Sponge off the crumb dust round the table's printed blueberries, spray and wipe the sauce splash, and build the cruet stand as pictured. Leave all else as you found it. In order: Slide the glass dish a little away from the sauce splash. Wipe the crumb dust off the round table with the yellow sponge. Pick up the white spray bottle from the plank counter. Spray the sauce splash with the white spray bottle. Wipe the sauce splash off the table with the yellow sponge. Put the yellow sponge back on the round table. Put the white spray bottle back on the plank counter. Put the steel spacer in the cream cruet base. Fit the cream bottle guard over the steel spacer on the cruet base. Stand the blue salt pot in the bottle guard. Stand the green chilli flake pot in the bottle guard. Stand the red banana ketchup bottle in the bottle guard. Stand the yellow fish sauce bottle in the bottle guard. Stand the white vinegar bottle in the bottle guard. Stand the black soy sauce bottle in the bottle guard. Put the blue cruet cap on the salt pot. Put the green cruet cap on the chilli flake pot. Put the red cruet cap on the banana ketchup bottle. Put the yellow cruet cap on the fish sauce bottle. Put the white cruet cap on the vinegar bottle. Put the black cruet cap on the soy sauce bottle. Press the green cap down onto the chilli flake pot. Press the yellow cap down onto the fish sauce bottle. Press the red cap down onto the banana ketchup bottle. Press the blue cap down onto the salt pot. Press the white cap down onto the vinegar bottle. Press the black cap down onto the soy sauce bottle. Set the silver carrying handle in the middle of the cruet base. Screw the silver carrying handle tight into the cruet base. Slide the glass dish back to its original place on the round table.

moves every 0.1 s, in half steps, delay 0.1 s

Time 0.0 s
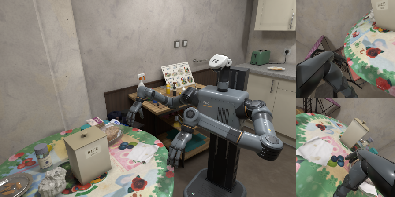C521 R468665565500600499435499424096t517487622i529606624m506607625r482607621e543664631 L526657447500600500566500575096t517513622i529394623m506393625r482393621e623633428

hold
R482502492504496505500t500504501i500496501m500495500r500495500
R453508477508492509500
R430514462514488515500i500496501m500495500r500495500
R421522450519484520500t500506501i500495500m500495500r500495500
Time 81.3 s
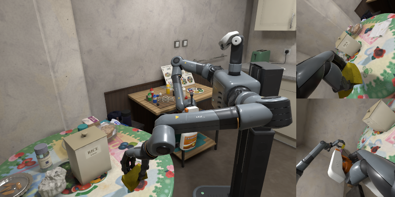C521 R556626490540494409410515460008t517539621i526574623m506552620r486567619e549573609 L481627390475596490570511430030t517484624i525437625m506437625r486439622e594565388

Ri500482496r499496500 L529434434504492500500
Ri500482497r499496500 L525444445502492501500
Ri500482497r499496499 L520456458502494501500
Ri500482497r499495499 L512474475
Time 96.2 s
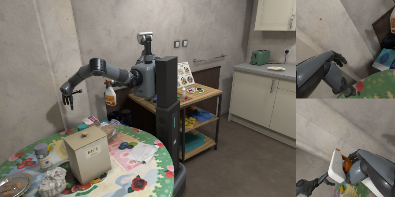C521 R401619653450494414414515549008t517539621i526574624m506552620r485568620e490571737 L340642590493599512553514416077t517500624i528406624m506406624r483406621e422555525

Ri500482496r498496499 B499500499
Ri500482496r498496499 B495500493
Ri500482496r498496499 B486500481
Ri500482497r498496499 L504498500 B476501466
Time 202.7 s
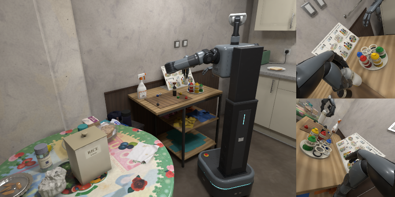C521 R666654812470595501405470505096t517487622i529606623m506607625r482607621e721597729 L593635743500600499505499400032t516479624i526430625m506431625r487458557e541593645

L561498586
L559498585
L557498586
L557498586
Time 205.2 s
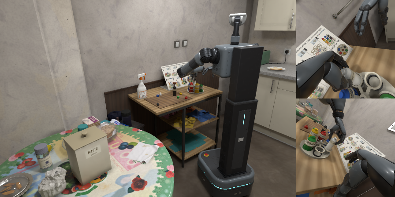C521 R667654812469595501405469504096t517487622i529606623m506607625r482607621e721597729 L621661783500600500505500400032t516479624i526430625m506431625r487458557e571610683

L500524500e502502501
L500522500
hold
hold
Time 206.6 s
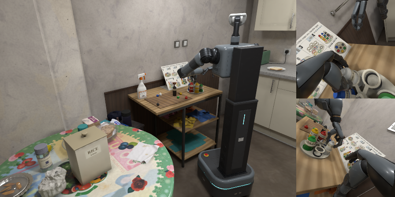C521 R667654812469595501405469504096t517487622i529606623m506607625r482607621e721597729 L621665783500600500505500400051t516488624i527420625m506420625r487459560e571611683

Lt501505500r500501506
Li500498500r500500505
hold
hold
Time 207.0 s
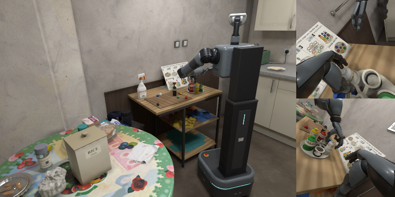C521 R667654812469595501405469504096t517487622i529606623m506607625r482607621e721597729 L621665783500600500505500400058t517491624i527416625m506416625r487460566e571610683

L500498500
L500492500
L501466498
L496442495
L474440478500498500500
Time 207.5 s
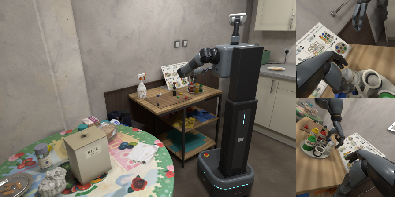C521 R667654812469595501405469504096t517487622i529606623m506607625r482607621e721597729 L621660783500600501505501400058t517491624i527416625m506416625r487459566e569609683

L446454457500496500500
L426476444498494499500
L418492439498494499500e437484433
L416502438499494502500
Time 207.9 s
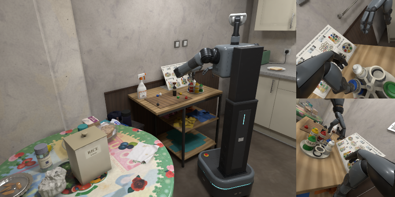C521 R667654812469595501405469504096t517487622i529606623m506607625r482607621e721597729 L606652772501600501509501400058t517491624i527416625m506416625r487459566e557606671

L416502438499494502500
L419502437500494500500
L419502437500494500500
L419502437497494501500
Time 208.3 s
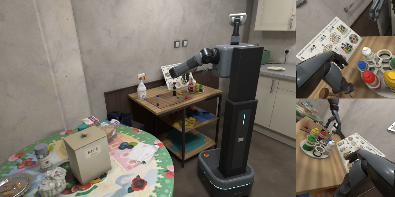C521 R667654812469595501405469504096t517487622i529606623m506607625r482607621e721597729 L591653760500600501513501401058t517491624i527416625m506416625r487459566e547601654

L417502436497494501500e462450425
L416502438e467442425
L418502439500494500500e473438427
L421502441500494500500
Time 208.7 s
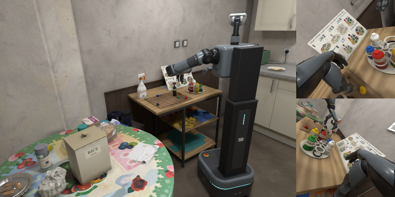C521 R667654812469595501405469504096t517487622i529606623m506607625r482607621e721597729 L573653747500600500516500401058t517491624i527416625m506416625r487459566e540590638

L428504445500496500500
L450514462499496502500
L473526480
L490520494
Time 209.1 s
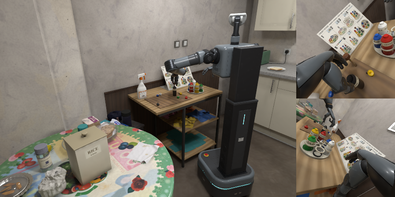C521 R666654811469595501405469504096t517487622i529606623m506607625r482607621e721597729 L559656737500600501520501402058t517491624i527416625m506416625r487459566e538582629

L497508498
hold
hold
L500500500
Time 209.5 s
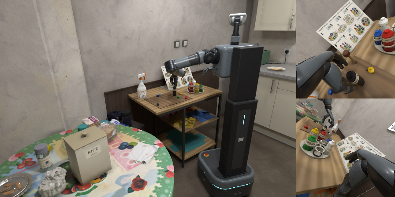C521 R667654812469595501405469505096t517487622i529606623m506607625r482607621e721597729 L559657736500600500520500402058t517491624i527416625m506416625r487459566e538582629

hold
L499512502t500494500i500504500m500505500
L501530503
L502540501i500504500m500505500
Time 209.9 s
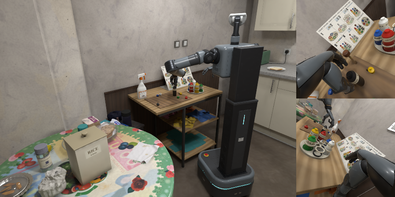C521 R667654812469595501405469505096t517487622i529606623m506607625r482607621e721597729 L559660737500600500520500402051t517487624i527419625m506420625r487459566e539585630

L500542500t500496500i500505500m500505500
L497532501t500496500i500505500m500506500
L500516500i499505500m500506500
Lt500496500i499506500m500506500
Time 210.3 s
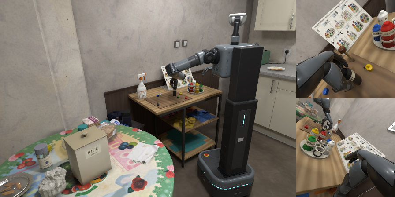C521 R667654812470595501405469504096t517487622i529606623m506607625r482607621e721597729 L559667737500600500520500402042t517483624i526424625m506425625r487459566e540590630

Lt500496500i499506500m500506500
Lt500496500i499506500m500506500
Lt500501500i499506500m500501500
Lt500496499i500502499m500502499
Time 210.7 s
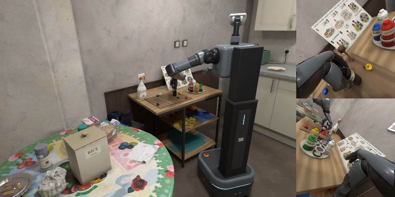C521 R667654812469595501405469504096t517487622i529606623m506607625r482607621e721597729 L559667737500600500520500402035t517481624i526430625m506431625r487459566e540590630

Lt500489498i500504499m500504498r500500498
Lt501482496i500506498m500507497r500500497
Li499507498
Lt502483497i499509498m500509497r500500497
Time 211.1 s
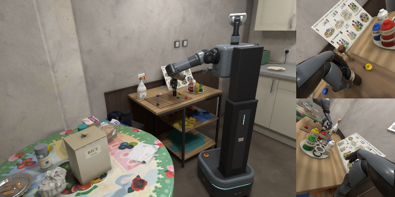C521 R667654812469595501405469504096t517487622i529606623m506607625r482607621e721597729 L559667737500600500520500402032t517479623i526430625m506431625r487459564e540590630

L500482500r500500497
L500452500
L509426505500502500500r500500497
L529414514500508500500
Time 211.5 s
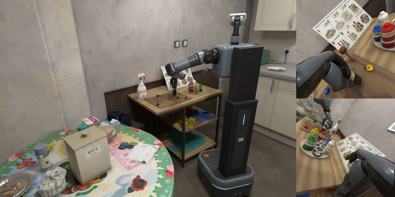C521 R667654812470595501405469504096t517487622i529606623m506607625r482607621e721597729 L559661737500600500520500402032t517479623i526431625m506432624r487459561e538584630

L552422526500514500500
L573444538500522500500m500508498r500499498
L586462543500526500500
L590466548500526500500e506526561
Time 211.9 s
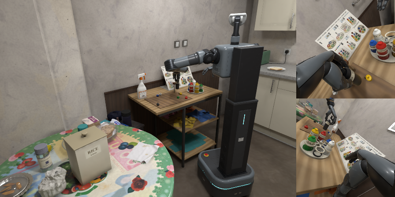C521 R667654812469595501405469504096t517487622i529606623m506607625r482607621e721597729 L571646743500600500508500400032t517479623i526431625m506432625r487459558e538584637

L589468547501526498500r500499499
L590468545501526498500
L590468545500526500500
L590468545500526500500
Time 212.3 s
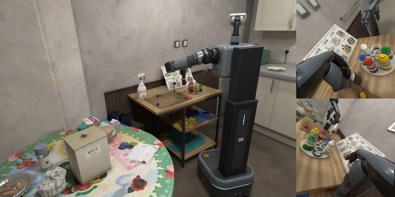C521 R667654812470595501405470505096t517487622i529606623m506607625r482607621e721597729 L590640753500600500488500401032t517479623i526431625m506432625r487458557e541589653

L591468546500526500500
L590468545501526498500
L590466545501526498500
L590466545501528498500
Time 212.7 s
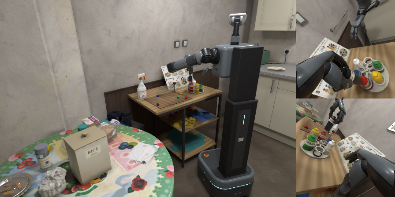C521 R667654812470595501405470505096t517487622i529606623m506607625r482607621e721597729 L610633763500600500469500405032t517479623i526431625m506432625r487458557e548593670

L590470545502528501500
L590476545502528501500
L576504540501524498500
L555548529501514498500e538514534
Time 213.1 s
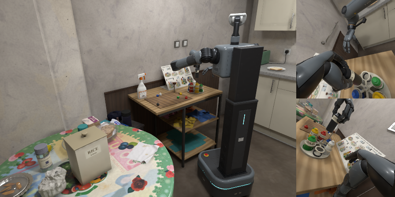C521 R667654812470595501405469505096t517487622i529606623m506607625r482607621e721597729 L631629774500600500448500415032t517479623i526431625m506432625r486458557e559592685

L529580514501506498500
L509590505
L498584499
L498566499
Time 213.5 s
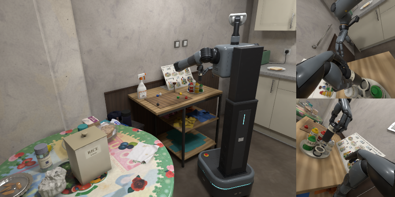C521 R667654812469595501405469505096t517487622i529606623m506607625r482607621e721597729 L635644776500600500445500416032t517479623i526431625m506432625r486458557e564599686

L498542499
L500522500
L498508499
hold
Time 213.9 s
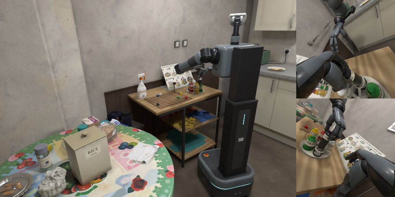C521 R667654812469595501405469504096t517487622i529606623m506607625r482607621e721597729 L635652776501600501445501416032t517479623i526431625m506432625r487458557e565602685

hold
L500498500
hold
L502504501501500503500
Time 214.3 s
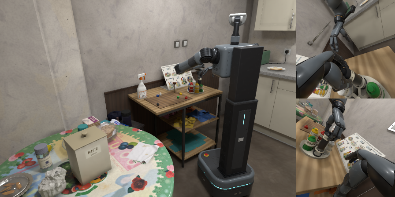C521 R667654812469595501405469504096t517487622i529606623m506607625r482607621e721597729 L635653776500600501446501416032t517479623i526431625m506432625r486458557e565602685

L503510499502500504500
L503516499
L502520501
L500522500
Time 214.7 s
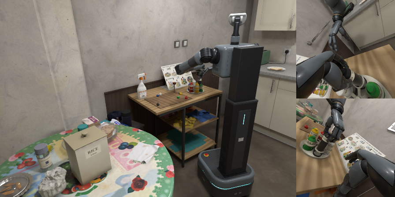C521 R667654812469595501405469504096t517487622i529606623m506607625r482607621e721597729 L635656776499600502446501416032t517479623i526431625m506432625r486458557e566603685

L501526498
L501530498
L500530500
L498526499
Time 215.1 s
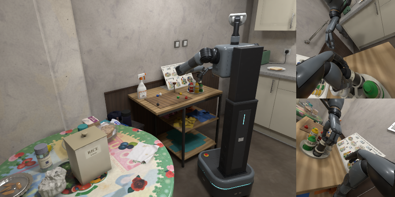C521 R667654812469595501405469504096t517487622i529606623m506607625r482607621e721597729 L635662776499600502446501416032t517479623i526431625m506432625r487458557e567605684

L500522500
L500518500
hold
hold
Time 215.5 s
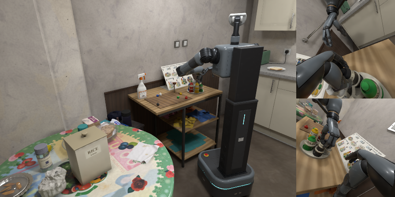C521 R667654812469595501405469504096t517487622i529606623m506607625r482607621e721597729 L635666776499600502446501416032t517479623i526431625m506432625r486458557e568607683

hold
Lt501488498i500506499m500506498
Lt500496499i500502499m500502499
Lt500501500i500499500m500499500
Lt500501500i500499500m500499500
Lt500501500i500498500m500498500
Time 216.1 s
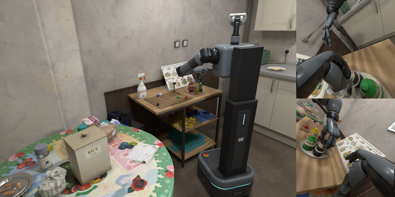C521 R667654812469595501405469504096t517487622i529606623m506607625r482607621e721597729 L635666776499600502446501416035t517481624i526429625m506430625r487458557e568607683

Lt500502500i500498500m500498500
Lt500505500i501493500m500493500r500501501
Lt500508500i501491500m500489500r500501505
Lt500505500m500491500
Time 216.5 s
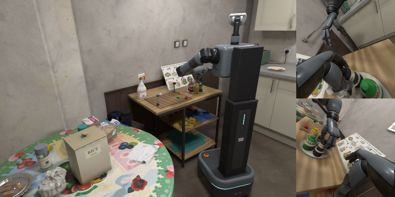C521 R667654812469595501405469504096t517487622i529606623m506607625r482607621e721597729 L635666776499600502446501416046t517486624i526423625m506423625r487459559e568607683

Lr500501506
Lr500501505
Lr500501504
hold
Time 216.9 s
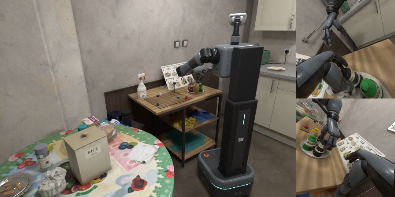C521 R667654812469595501405469504096t517487622i529606623m506607625r482607621e721597729 L635666776499600502446501416053t517488624i527419625m506418625r487460566e568607683

L501498498r500500501
L501492498
L500466500
L494440499
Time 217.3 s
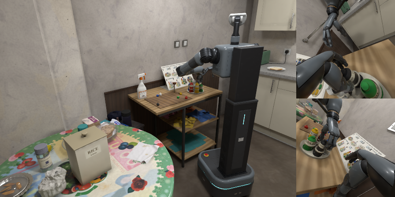C521 R667654812469595501405469504096t517487622i529606623m506607625r482607621e721597729 L635663776499600502446501416053t517488624i527419625m506418625r487460566e567606684

L466438487500492500500
L432452477500484500500e447474467
L409474470500480500500
L401490468500480500500
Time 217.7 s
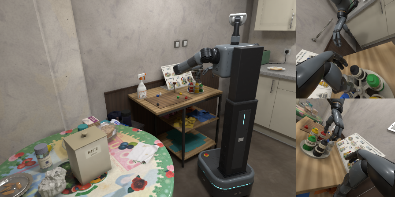C521 R667654812469595501405469504096t517487622i529606623m506607625r482607621e721597729 L623652772499600502454501411053t517488624i527419625m506418625r487460566e558601677

L401500468498478499500
L401500468498478499500
L401498468500478500500
L399498467500478500500
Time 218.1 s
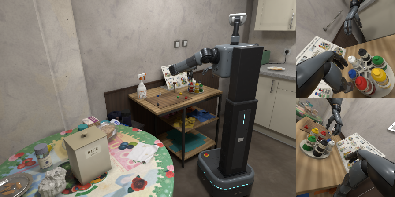C521 R667654812469595501405469504096t517487622i529606623m506607625r482607621e721597729 L601652765499600502469502405053t517488624i527419625m506418625r487460566e548598663

L399500467498478499500
L399500467498478499500
L401500468499478502500e473462447
L401498468499476502500
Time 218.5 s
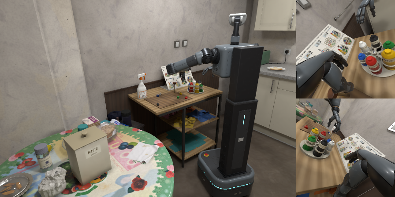C521 R667654812469595501405469504096t517487622i529606623m506607625r482607621e721597729 L579652758499600501485501401053t517488624i527419625m506418625r487460566e541591651

L401498468500478500500
L399500467498478499500
L399498467498478499500
L401498468500478500500
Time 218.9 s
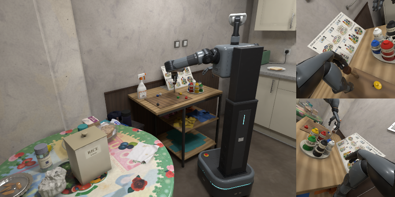C521 R667654812469595501405469504096t517487622i529606623m506607625r482607621e721597729 L558652751500600501502501400053t517488624i527419625m506418625r487460566e538583641

L399498467500476500500
L401498468500478500500
L400498470500478500500
L400500470500478500500
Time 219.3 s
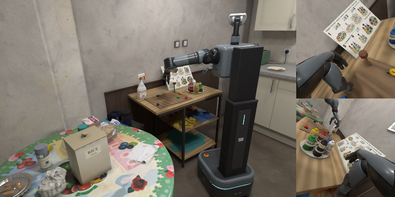C521 R667654812469595501405469504096t517487622i529606623m506607625r482607621e721597729 L536652744500600501519501402053t517488624i527419625m506418625r487460566e537576634

L399504467500476500500
L405512468500476500500
L423542477500482500500
L447574483499490502500
